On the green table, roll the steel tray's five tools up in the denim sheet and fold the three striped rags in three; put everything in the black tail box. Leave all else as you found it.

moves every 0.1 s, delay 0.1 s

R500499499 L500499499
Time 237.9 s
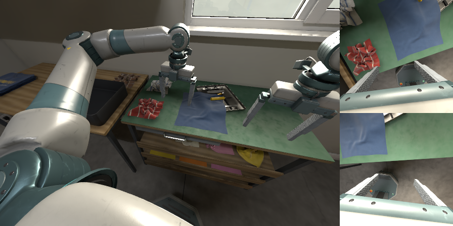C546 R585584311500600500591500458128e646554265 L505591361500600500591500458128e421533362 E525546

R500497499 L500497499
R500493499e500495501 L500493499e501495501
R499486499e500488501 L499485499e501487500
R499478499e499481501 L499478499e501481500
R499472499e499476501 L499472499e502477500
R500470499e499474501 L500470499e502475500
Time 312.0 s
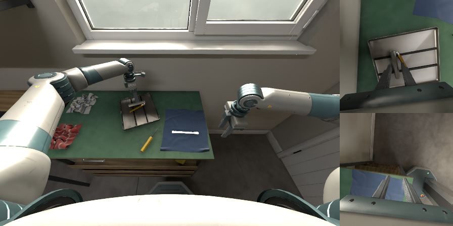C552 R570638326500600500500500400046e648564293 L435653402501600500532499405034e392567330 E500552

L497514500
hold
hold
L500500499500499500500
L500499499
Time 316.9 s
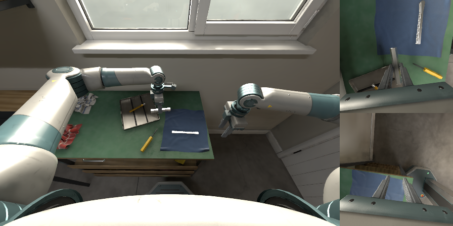C552 R570638326500600500500500400046e648564294 L484646368500600501511501401024e406565336 E500552

L557510465499506499500
L555512466500506500500
L552514468500506500500
L547517472500506500500
L541520475500506499500
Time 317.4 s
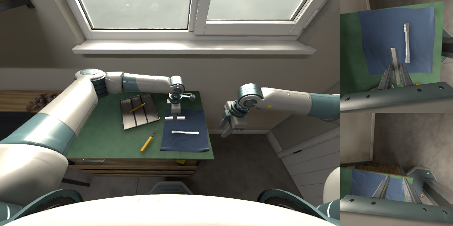C552 R570639326500600500500500400046e647564294 L507651354500600500503500400024e424570340 E500552

L532522480500505499500
L524523486
L515523491
L509521494
L504515496
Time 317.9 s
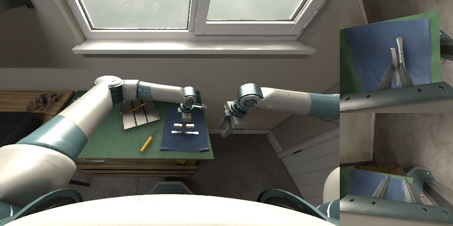C552 R569639326500600500500500400046e647564294 L520660347500600500497500400024e437577339 E500552

hold
hold
hold
hold
L499502499
L499505500e503501500
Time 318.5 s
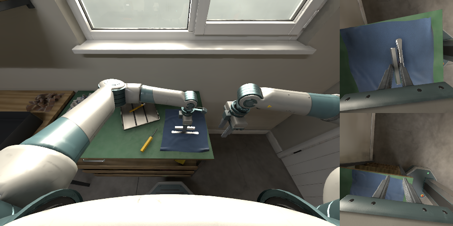C552 R569639326500600500500500400046e647564294 L522665346500600500497500400024e438580338 E500552

L499508500
L499508500
L499506500
L499503499
hold
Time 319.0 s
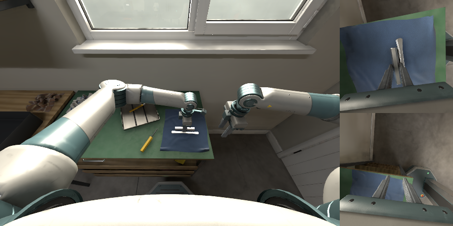C552 R569638326500600500500500400046e647564294 L522667347500600500497500400024e439581338 E500552

hold
hold
hold
L499500499500501500510
L499500499500501500509
hold
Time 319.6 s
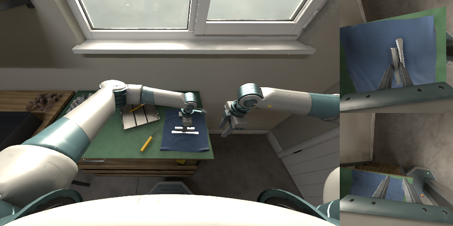C552 R570638326500600500500500400046e647564294 L522668347500600500496500400032e439581338 E500552

hold
hold
hold
L499486499
L497472499501499500500
L493464497501494500500
